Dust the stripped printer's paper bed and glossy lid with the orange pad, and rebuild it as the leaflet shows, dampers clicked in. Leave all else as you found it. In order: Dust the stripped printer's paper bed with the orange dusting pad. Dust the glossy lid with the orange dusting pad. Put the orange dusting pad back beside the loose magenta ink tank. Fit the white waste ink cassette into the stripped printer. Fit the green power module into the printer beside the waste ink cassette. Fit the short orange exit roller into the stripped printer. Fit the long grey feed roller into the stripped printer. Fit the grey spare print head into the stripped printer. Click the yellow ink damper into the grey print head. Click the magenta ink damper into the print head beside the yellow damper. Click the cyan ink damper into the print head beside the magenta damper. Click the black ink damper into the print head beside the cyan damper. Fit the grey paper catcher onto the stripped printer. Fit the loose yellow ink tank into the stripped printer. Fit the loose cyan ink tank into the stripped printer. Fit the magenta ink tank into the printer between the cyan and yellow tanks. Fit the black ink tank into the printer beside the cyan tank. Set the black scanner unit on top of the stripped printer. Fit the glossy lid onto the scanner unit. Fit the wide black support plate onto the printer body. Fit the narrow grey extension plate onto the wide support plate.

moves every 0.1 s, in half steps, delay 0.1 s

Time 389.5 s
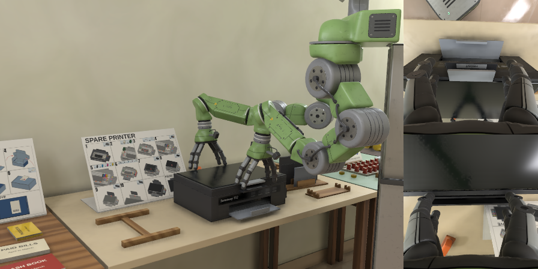C509 R505608693508599487419499442126t521426647i518573647m482574647r482426647e571551671 L549608631491599512419499442126t519574647i518426646m482425647r482575647e590570559

R502470498 L502470498m500501500
R502466498 L502470498
R504472498t499499500 L502474498e495492510
R502482498 L502484498e495500508
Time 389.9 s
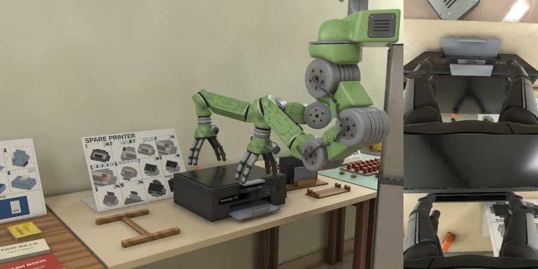C509 R505603694508599487419499442126t519427647i518574647m482574647r482426647e570548671 L549602631491599512419499442126t519574647i518426646m482426647r482574647e589567560

hold
L500498500
hold
hold
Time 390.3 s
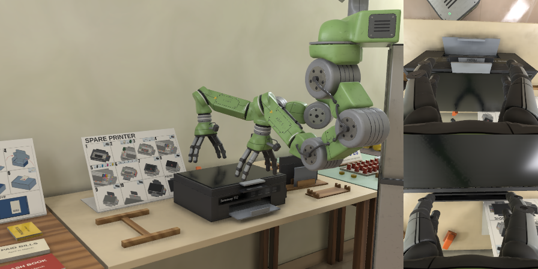C509 R505601694508599487419499442126t518426647i518574647m482574647r482426647e570547671 L549600631491599512419499442126t519574647i518426646m482426647r482574647e589567561

hold
R502490498 L497492494
R502480500 L485486489
R502470500 L462490476498500500500
R502468498 L437500462496500498500e485504507
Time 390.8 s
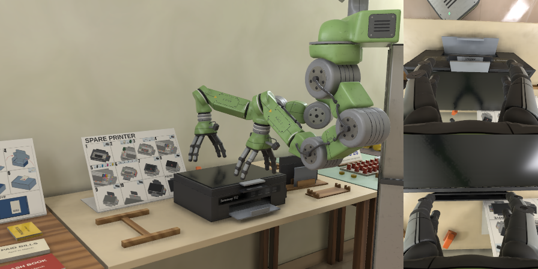C509 R505599694508599487419499442126t518426647i518574647m482574647r482426647e570546672 L548599631491599512419500442126t519574647i518426646m482426647r482574647e589566561

R500472498 L418508450e479510512
R500482498 L407512443496500498500
R502488498 L403514441
R502492498 L403512439496500500500
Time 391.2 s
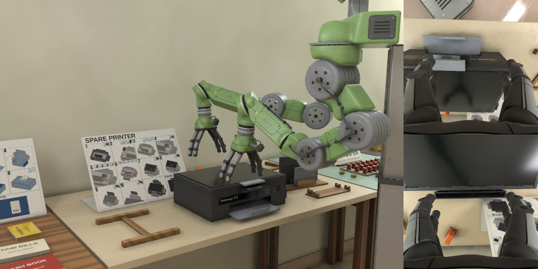C509 R505594694508599487419499442126t518426647i518574647m482574647r482426647e570543672 L530601620494599509418500442126t519574647i518426646m482426647r482574647e583567563

L412514432496500500500
L419512424496500500500
L428514413496500500500
L438514406496500500500
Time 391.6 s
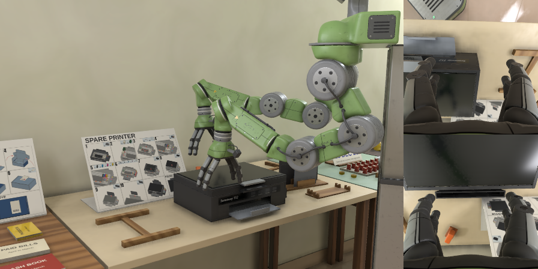C509 R505594694508599487419499442126t518426647i518574647m482574647r482426647e570543672 L511604606495600508418500442126t519574647i518426646m482426647r482574647e576568564

L449514399496500500500
L460514394494498497500e486498483
L468514391
L474514391494500499500
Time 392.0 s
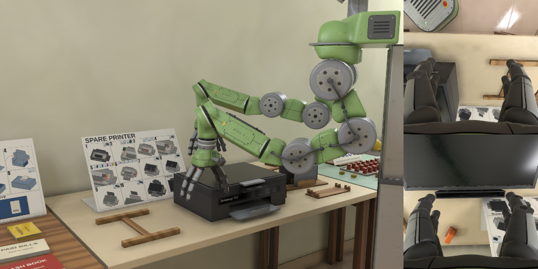C509 R504593694508599487419499442126t518426647i518574647m482574647r482426647e570542672 L501607585497600505419501442126t519574647i518426646m482426647r482574647e573568560

L480516390494500499500
L484512388494500499500
L490512387496500498500e490502477
L494512389496500498500e488502477
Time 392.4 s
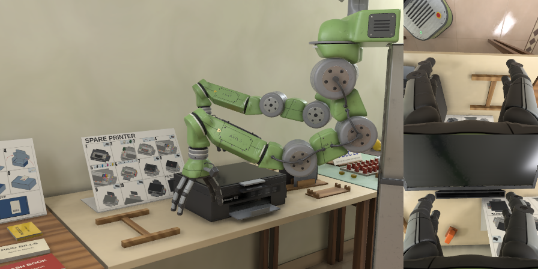C509 R504594694508599487419499442126t518426647i518574647m482574647r482426647e570542672 L497610563499600503419500442126t519574647i518426646m482426647r482574647e571570555

L497510403e490502481
L501510422494500499500
L501504446
L501502468
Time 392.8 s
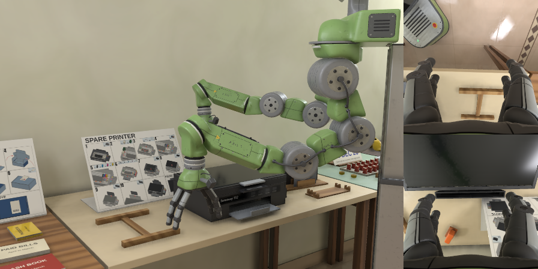C509 R504594693508599487419499442126t518426647i518574647m482574647r482426647e570542672 L496612544500600501418501442126t519574647i518426646m482426647r482574647e570570552

L502500482
L503500490
hold
hold
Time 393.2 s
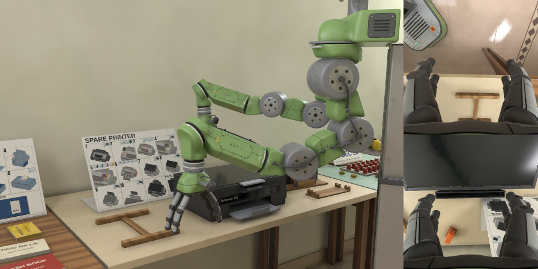C509 R504594693508599487419499442126t518426647i518574647m482574647r482426647e570542672 L496613541500600500419500442126t519574647i518426646m482426647r482574647e569571551

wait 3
R504498502 L502498502
L502498504
hold
L502500500
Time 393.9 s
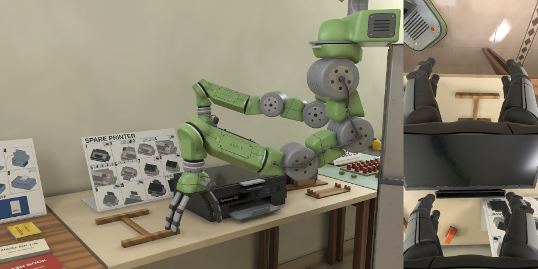C509 R505593694508599487419499442126t518426647i518574647m482574647r482426647e570542672 L496613541500600500419500442126t519574647i518426646m482426647r482574647e569571551

hold
B500500499
B500504493
B500511481
B500519466
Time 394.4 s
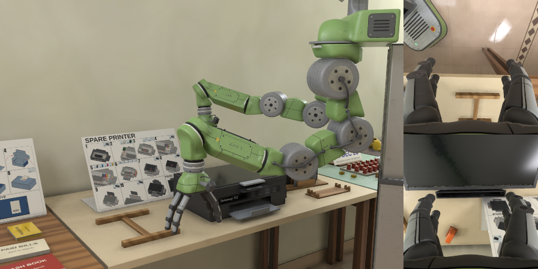C509 R505594694508599487418499442126t518426647i518574647m482574647r482426647e570542672 L495613541500600500418500442126t519574647i518426646m482426647r482574647e569571551

B500526453
B500533442
B500538433
B501542426
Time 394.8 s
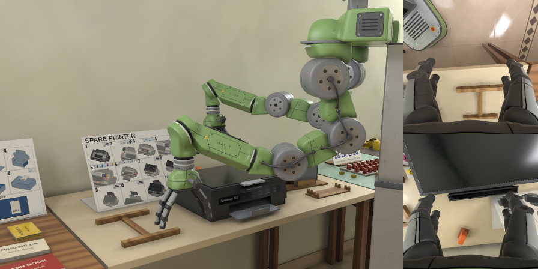C509 R515594700506599486412499453126t518426647i518574647m482574647r482426647e577542669 L486613549500600500412500453126t519574647i518426646m482426647r482574647e561571550

B502543421
B502544420
B501543422
R502500500 B501541426
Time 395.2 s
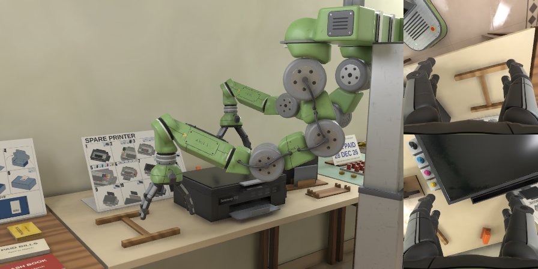C509 R533593705503599485404499473126t518426647i518574647m482574647r482426647e587542663 L473613565500600500404500473126t519574647i518426646m482426647r482574647e545571550

B501537433
B501532442
R504500500 B500526454
B500519466
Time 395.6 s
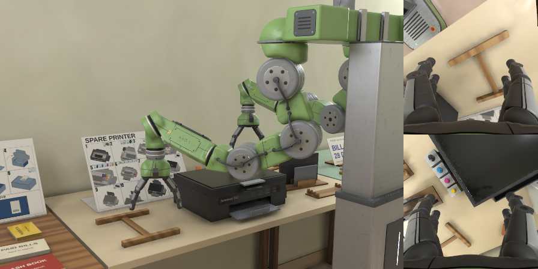C509 R551593707500599485400499494126t518426647i518574647m482574647r482426647e596542654 L463613582500600500400500494126t519574647i518426646m482426647r482574647e530571553

B500511480
hold
hold
hold
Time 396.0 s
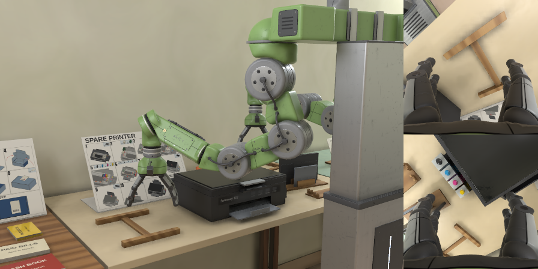C509 R556594707499599485400499499126t518426647i518574647m482574647r482426647e597542652 L461613587500600500400500499126t519574647i518426646m482426647r482574647e528571554

hold
hold
hold
R500502498 L500502498
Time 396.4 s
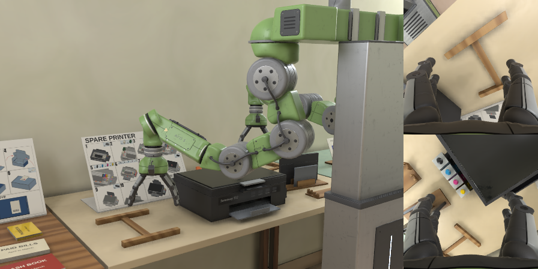C509 R556594708499599484400499499126t518426647i518574647m482574647r482426647e597542652 L461613587500600500400500499126t519574647i518426646m482426647r482574647e528571554

R502512498e498514502 L502512498e498514502
R504524498e498526502 L502524500e498528502
R504530498e500530502 L502528500e498532502
R502518500e498520502 L502518500
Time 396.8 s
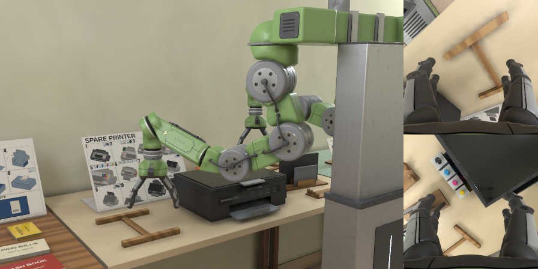C509 R556596707499599484400499499126t518426647i518574647m482574647r482426647e597545652 L461616587500600500400500499126t519574647i518426646m482426647r482574647e528574554

hold
hold
hold
hold
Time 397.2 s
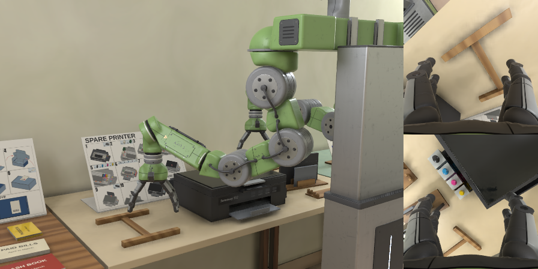C509 R556599708499599485400499499126t518426647i518574647m482574647r482426647e597548652 L461618587500600500400500499126t519574647i518426646m482426647r482574647e528576554

Rt500501500
R508498503500504500500t500506500i500494500m500494500r500506500
R518498506502510498500t500512500i500489500m500488500r500511500
R535498513502520496500t500511499i500489499r500511499
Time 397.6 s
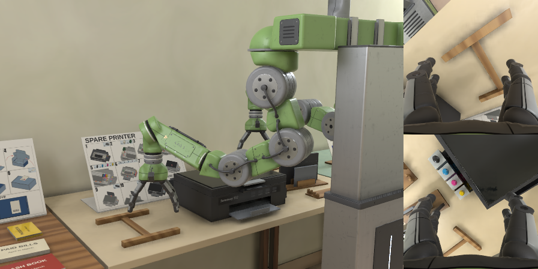C509 R557599708499599485400499500124t518430647i518570647m482570647r482430647e598548652 L461618587500600500400500499126t519574647i518426646m482426647r482574647e528576554

R550500519504528496500t500509499i500490499m500490499r500510499
R562498526504534496500t500506500i500489500m500490500r500510500
R566500528505536494500t500505500i500488500m500489499r500512500
R566498530505538494500t500505500i500488500m500489500r500512500
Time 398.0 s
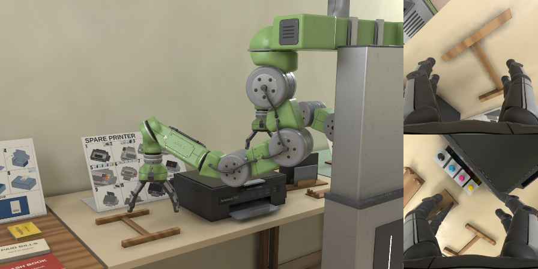C509 R567599713499599487402502521097t518442646i518555647m482556647r482444647e603550653 L461618587500600500400500499126t519574647i518426646m482426647r482574647e528576554

R566500530507538495500t500506500i500488500m500489500r500511500
R566498530506538497500t500508500i500488500m500488500r500512500
R568498528506538497500t500509500i500488500m500488500r500512500 L500498498
R568498528504538496500t500509500i500488500m500488500r500512500
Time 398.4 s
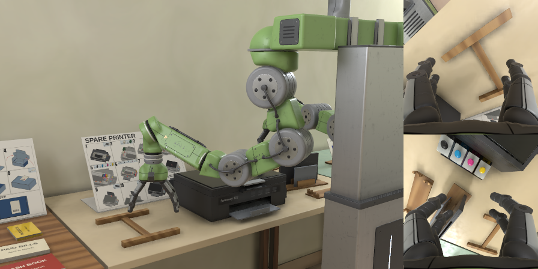C509 R580599719499600491411503546074t518451646i518540647m482542647r482459647e609553654 L461618587500600500400500499126t519574647i518426646m482426647r482574647e528576554

R566498528504538496500t500509500i500488500m500488500r500512500
R566498530506538497500t500509500i500488500m500488500r500512500
R566500528506538497500t500511500i500495500m500490500r500505500e525506510
R564498528506538497500t500512500i500495500m500495500r500505500e525502510
